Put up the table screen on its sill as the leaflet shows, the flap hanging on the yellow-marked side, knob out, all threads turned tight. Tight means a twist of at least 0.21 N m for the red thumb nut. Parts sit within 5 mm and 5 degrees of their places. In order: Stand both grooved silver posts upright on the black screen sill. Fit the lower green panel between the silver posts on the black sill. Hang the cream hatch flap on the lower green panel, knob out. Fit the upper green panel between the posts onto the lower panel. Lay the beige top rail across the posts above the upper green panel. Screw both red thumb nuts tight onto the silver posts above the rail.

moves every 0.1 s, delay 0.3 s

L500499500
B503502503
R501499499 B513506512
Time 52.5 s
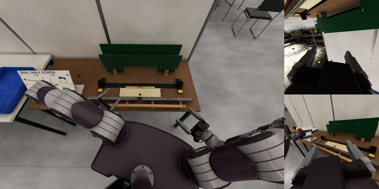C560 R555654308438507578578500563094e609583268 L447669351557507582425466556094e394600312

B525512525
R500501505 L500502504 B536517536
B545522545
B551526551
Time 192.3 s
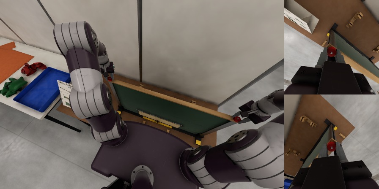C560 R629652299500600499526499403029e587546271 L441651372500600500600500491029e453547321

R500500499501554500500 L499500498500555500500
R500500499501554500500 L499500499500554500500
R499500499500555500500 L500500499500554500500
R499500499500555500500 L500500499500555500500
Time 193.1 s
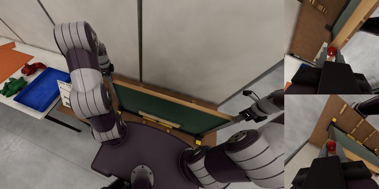C560 R629652299499600498404499472029e587546271 L441651372500600500493500400029e453547321

R499500499500542500500 L499500499500542500500
R500500499500520500500 L499500498500520500500
hold
R500500499500501500500 L500500499500501500500
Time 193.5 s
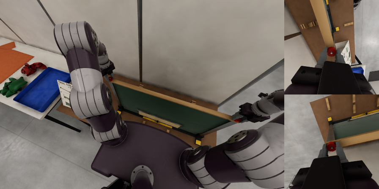C560 R629652299499600499418500558029e587546271 L441651372500600500417500444029e453547322

hold
hold
R499500499500499500516 L499500499500500500516
hold
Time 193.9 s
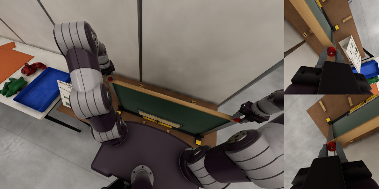C560 R629652299499600499425500566029e587546271 L441651372500600500412500452029e453547322

hold
hold
R500498499500497500500 L500499498500497500500
R500499499500480500500 L500499498500479500500
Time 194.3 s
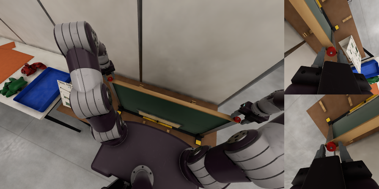C560 R629652299499600499425500566045e587546271 L441651372500600500412500453045e453547321

R500499499500459500500 L499499499500459500500
R500499499500448500500 L499499499500448500500
R499499499500446500500 L500499499500446501500
R499500499500446500500 L500499499500446501500
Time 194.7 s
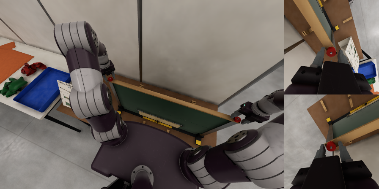C560 R629652299499600498413500549045e587546271 L441651371500600500424500435045e453547321

R500500499500445500500 L499499499500446500500
R500499498500445501500 L499499499500446500500
R499499498500446501500 L500500499500446500500
R500499499500446500500 L500500499500445500500
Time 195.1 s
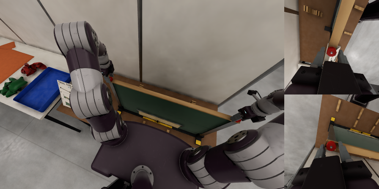C560 R629652299500600498405499470045e587546271 L441651372499600500495500400045e453547321

R500499499500446500500 L499499499500446500500
R499499499500446501500 L499499499500446500500
R499500499500446501500 L500499499500446500500
R500500499500446500500 L500499498500446500500
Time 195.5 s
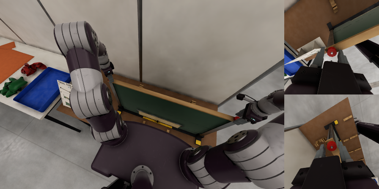C560 R629652299500600498456499410045e587546271 L441651372500600500569500428045e453547321

R500499499500446500500 L500499499500446500500
R499499499500446500500 L500500499500445500500
R499499499500446500500 L499500499500445500500
R499500499500446500500 L499499499500446500500
